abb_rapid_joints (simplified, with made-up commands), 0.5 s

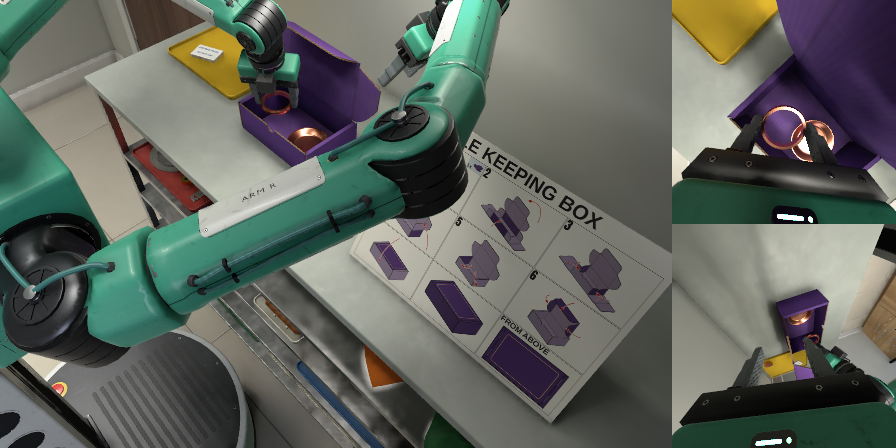R joints 110 26 -112 61 -36 82 -60, 713 -134 216, -18 51 -84, -98 -2 20, 60. L joints 103 24 -104 101 85 -86 115, 598 87 91, 21 18 -96, 63 -78 -1, 64. Torso joints 539. Base. Camera 87 -659 802, 42 46 -78, 74 -67 0
T_ROB_R: MoveAbsJ [110.2,26.2,-111.9,60.7,-36.1,82.5,-59.9], v10, fine, tool0;
T_ROB_R: g_MoveTo 59.8;
T_ROB_L: MoveAbsJ [103.1,24.3,-104.1,101.4,85.4,-86.3,115.2], v10, fine, tool0;
T_ROB_L: g_MoveTo 64.4;
Set_torso [538.9];
Set_base [0.0,0.0,0.0];

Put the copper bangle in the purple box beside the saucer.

T_ROB_R: MoveAbsJ [110.3,26.3,-111.9,60.7,-36.1,82.5,-59.9], v10, fine, tool0;
T_ROB_L: MoveAbsJ [96.7,23.9,-106.5,97.0,83.4,-81.0,117.2], v150, fine, tool0;
T_ROB_L: g_MoveTo 59.5;
